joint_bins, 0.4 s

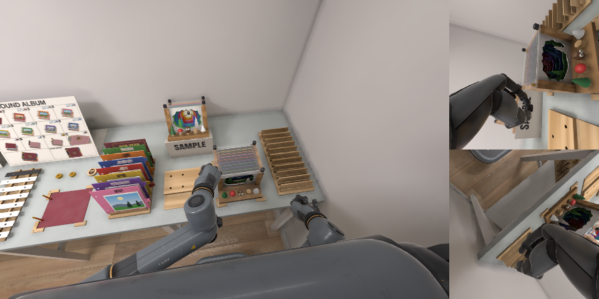R joints -51 26 -18 120 -35 -29 -50, 300 -360 107, 56 -72 -40, 41 66 -63, 15, tips 16 31 123, 25 63 124, 6 62 124, -13 40 66. L joints 2 28 -65 111 -44 -62 31, 433 22 165, 52 36 -77, -72 68 -17, 2, tips 16 -34 123, 25 -60 124, 6 -44 65, -13 -41 58. Torso joints 833. Base. Head -8 55. Camera 121 -10 777, 57 -8 -82, -14 -99 0

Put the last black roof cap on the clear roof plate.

128 128 128 128 128 128 128 39 128 128 128 128 128 128 128 128 128 128 128 128 138 68 127 93 109 68 138 0 129 128 128 128 128 128 128 127 128 128 128 128 128 128 128 128 128 128
